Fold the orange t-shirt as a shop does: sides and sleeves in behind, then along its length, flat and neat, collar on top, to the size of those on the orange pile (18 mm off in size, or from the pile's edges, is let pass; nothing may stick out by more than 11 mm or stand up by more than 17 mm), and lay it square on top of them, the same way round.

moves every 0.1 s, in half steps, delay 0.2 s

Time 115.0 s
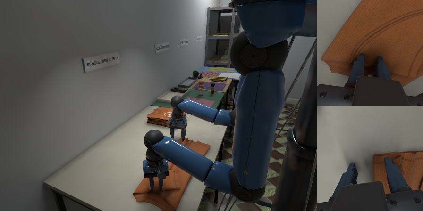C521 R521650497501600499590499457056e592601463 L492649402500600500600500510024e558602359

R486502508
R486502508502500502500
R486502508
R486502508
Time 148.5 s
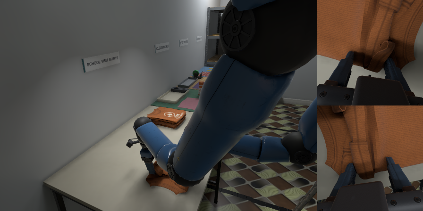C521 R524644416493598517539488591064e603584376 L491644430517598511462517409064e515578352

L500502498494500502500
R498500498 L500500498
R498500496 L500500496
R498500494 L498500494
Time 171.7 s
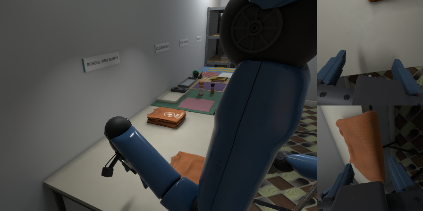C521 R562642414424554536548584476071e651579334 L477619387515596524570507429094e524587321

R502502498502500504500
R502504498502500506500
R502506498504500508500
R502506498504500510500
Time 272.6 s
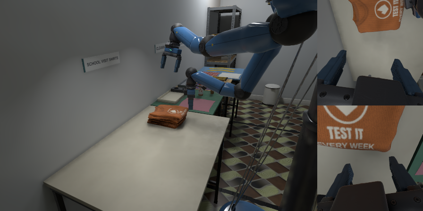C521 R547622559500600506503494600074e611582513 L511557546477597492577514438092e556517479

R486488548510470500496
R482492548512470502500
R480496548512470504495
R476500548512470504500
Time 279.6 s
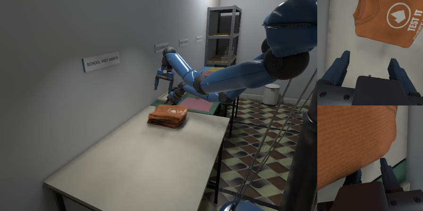C521 R507642599446580526428440535040e598596530 L499589536480598509595521475079e549561467

L472524480518472496500
L472526480520472496500
L472528480520470496496
L472530482520470496500
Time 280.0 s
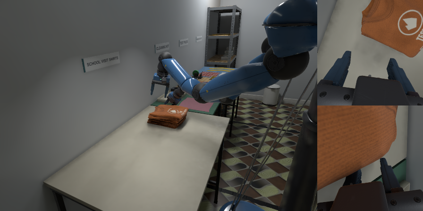C521 R507642599446580526428440535040e598596530 L492594531480596518598521499075e547569461

L472530482520468498500
L474534484520468498500
L476534486522470496495
L476536488522470496500
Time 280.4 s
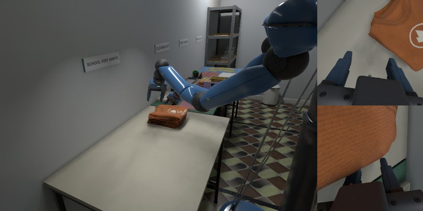C521 R507642599446580526428440535040e598596530 L486601528476593528595517526071e547577454

L476538488520468496500
L478538488520468498500
R500498498500500498500 L480538490520470498496
R502496498498500496500 L482540492520472496500
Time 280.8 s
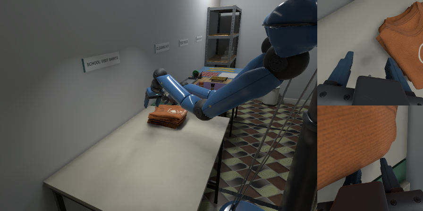C521 R507642599446580526428440535040e598596530 L481610525471589536587508550066e548584447

R502496498496500494500 L482540494520472496500
R502496498496500492500 L484542496518472498500
R500494498496500490500 L486542496518472498500
R502496496496500490500 L486540498518474498500
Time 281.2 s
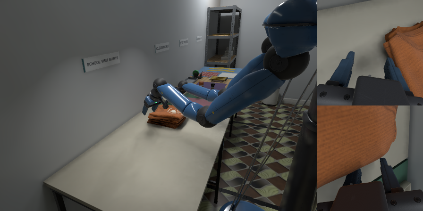C521 R507641598449582524426443536040e597596531 L477617524466584542576498566062e550588443

R502494494496500490500 L486538498516476498500
R500494494496500490500 L490538498514478498500
R500496494496500490500 L490538500514480498500
R500496494496500492500 L492536502514480498500
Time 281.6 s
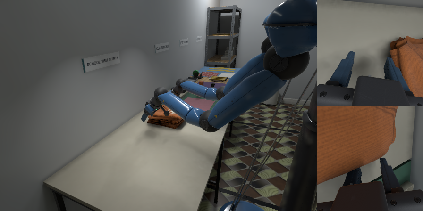C521 R508640598455587522422450538040e595593532 L474627523459580544561488578062e552592440

R500496494496500494500 L492534502512482498500
R500498494496500494500 L494530502510486498500
R498498494 L496526502508488500500
R498498492 L496524502506490500500
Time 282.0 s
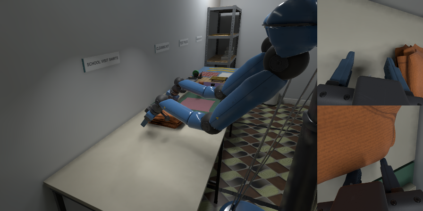C521 R507640596461590519419457539040e591591533 L472635524453576546548478585062e554594438

R500500492 L498522502506492500500
R500500494 L498516502504494500500
R498498494 L498514502502496500500
L498508502
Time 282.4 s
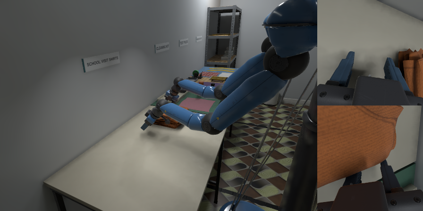C521 R507640595461590519419457539040e591591533 L472640524451574546543475587062e554594438

R500500498 L500506500
L500502500
R500500498
hold
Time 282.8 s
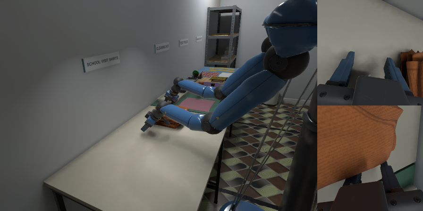C521 R507640594461590519419457539040e591591533 L471642525450574546542474587062e554594439

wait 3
L500500502
L502500502
L504498504
L504500506
L504500508
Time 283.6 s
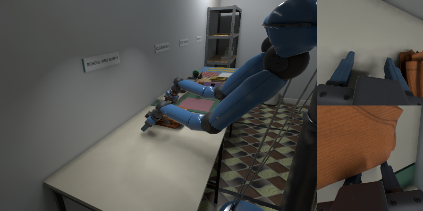C521 R507640594461590519419457539040e591591532 L471642525450574546542474587062e554594439

L504500510
L506498512
L506498512
L506500512
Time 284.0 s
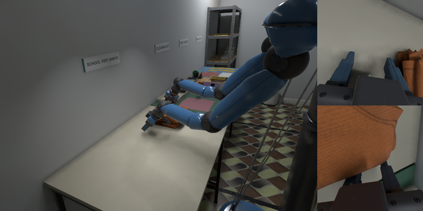C521 R507640594461590519419457539040e591591532 L472642527450573546542474587062e554593440

L508500512
L508496514
L508494516
L508492514
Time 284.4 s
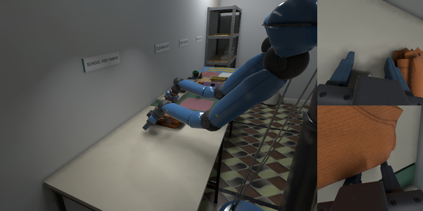C521 R507640594461590519419457539040e591591532 L474642530450574546542475587062e554592442

L508492512
L506492514
L506492514
L506492512
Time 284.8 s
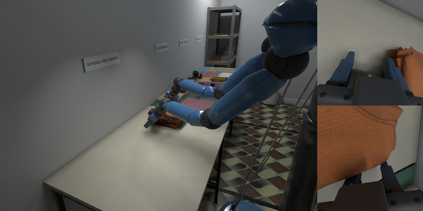C521 R507640594461590519419457539040e591591532 L475640533450574546542474587062e555591444

L506494510
L504494508
L504494506
L504496506
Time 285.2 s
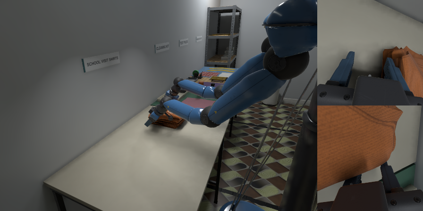C521 R507640594461590519419457539040e591591532 L476639536450574546542475587061e555589446

hold
hold
hold
hold
L502496502
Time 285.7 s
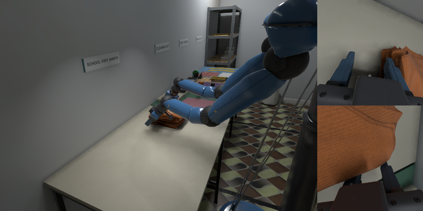C521 R507639594461590519419457539040e591591532 L477639536450574545542475587061e555589446

hold
L502494502
L502492502500502498500
L502492502
L502492502502504500500
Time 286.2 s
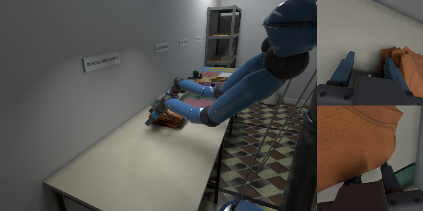C521 R507640594461590519419457539040e591591532 L477638537450574546542475587061e555589446

L502492504
L504494504500506500500
L506494506500508500500
L506496508500506500500
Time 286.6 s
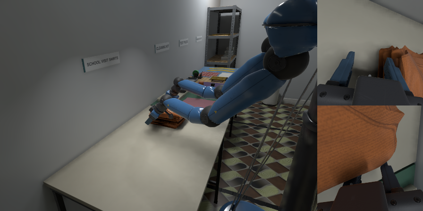C521 R507640594461590519419457539040e591591532 L477637537451574547544474586061e555589446

L506498510500506500500
L506498512502506500500
L506500512502504500500
L506500510502504500500
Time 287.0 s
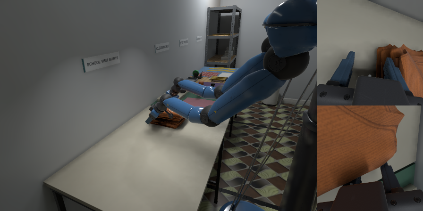C521 R507639594461590519419457539040e591591532 L478636538454574549548475584060e554589446

L506498510
L506498510
L506498510500502500500
hold
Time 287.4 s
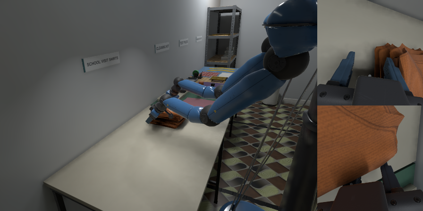C521 R507639594462590519419457539040e591591533 L479636539454574550550475583060e554588447

hold
hold
hold
hold
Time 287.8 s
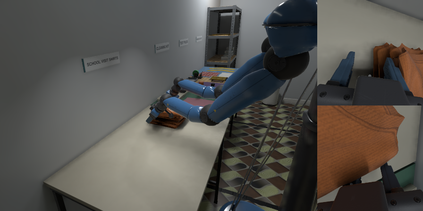C521 R507639594462590519419457539040e591591533 L479636540455574550550475583061e554588447

L502500502
L500502500
L498502496502498498500
L496502492
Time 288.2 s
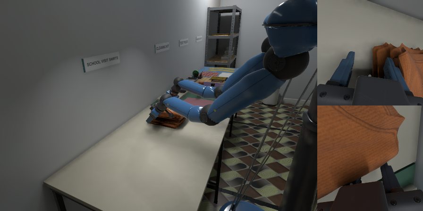C521 R507640594461590519419457539040e591591533 L479636540455574550551475582061e554588447

L494504488500496500500
L492504488
L492502486500498500500
L492502484500498500500
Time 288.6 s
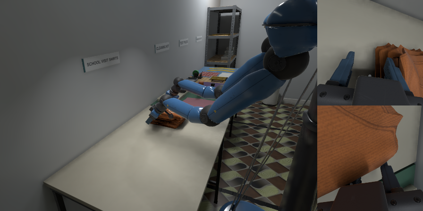C521 R507640594461590519419457539040e591591532 L478637538454574550549474584062e554589446

L492504482
L492504482
L492502482
L492498484500502500500
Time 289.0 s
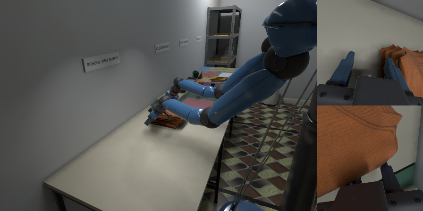C521 R507640594461590519419457539040e591591533 L476638535454574549548474584062e554590444

L492498484500504500500
L492498484
L496500488500502500500
L496500490500502500500
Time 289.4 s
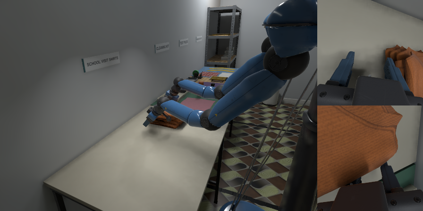C521 R507640594461590519419457539040e591591532 L475637532454574550549474583062e554591442

L496498492500502500500
L498498494500502500500
hold
L500500500
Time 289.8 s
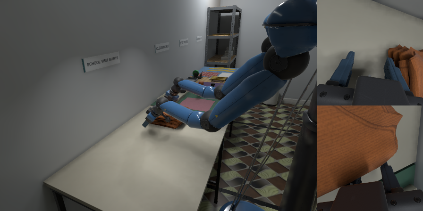C521 R507640594461590519419457539040e591591533 L474637529455574551551474582062e553592440

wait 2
R500496500
R502492502498500498504
R502482504498498498500
R504476504498498498509
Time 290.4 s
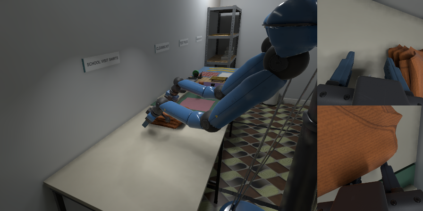C521 R507639594462591518418458539040e591591533 L474637530455574551551474582062e553592440

R504470506496500498500
R506464506496500498507
R506458504496498498500
R504454502494498496509
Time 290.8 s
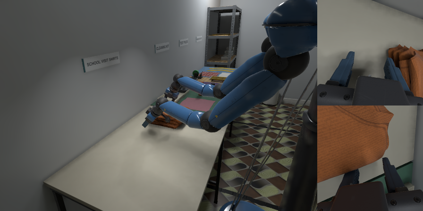C521 R508633595463592516417460540056e590589535 L474637530455574551551474582062e553592440

R502450500494500494500
R500448494494500494510
R496448488494498494500
R496448484494498494508
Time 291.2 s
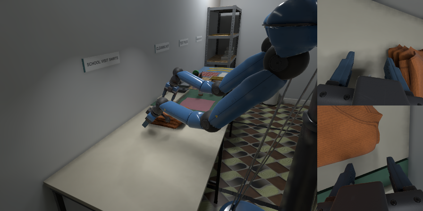C521 R509624595466593512416464540072e588586537 L474637530455574551551474582062e553592440

R494450478494500496500
R492456474494500496506
R490460472496498496500
R490466470496498498500
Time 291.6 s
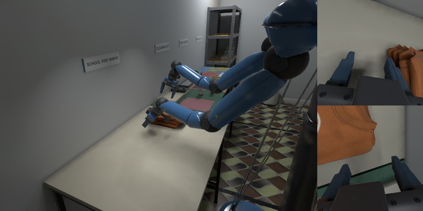C521 R507613591469595508414469541089e585582539 L474637530455574551551474582062e553592440

R490472470
R490476470496500500504
R490480474496498500500
R492484480
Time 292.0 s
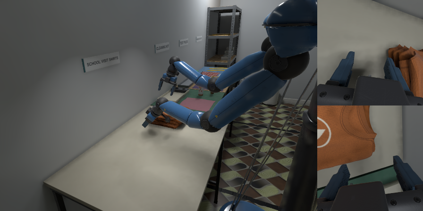C521 R505605584470595505414471542094e581580537 L474637530455574551551474582062e553592440

R496490486498500500500
R498494490
hold
R500498498
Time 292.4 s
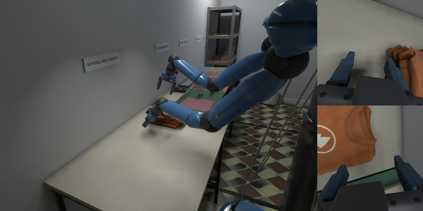C521 R504603581471596503413472542094e580579536 L474637530455574551551474582062e553592440

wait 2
R498500496
R498502494498500500494
R496504488498500498500
R494504482498500496487
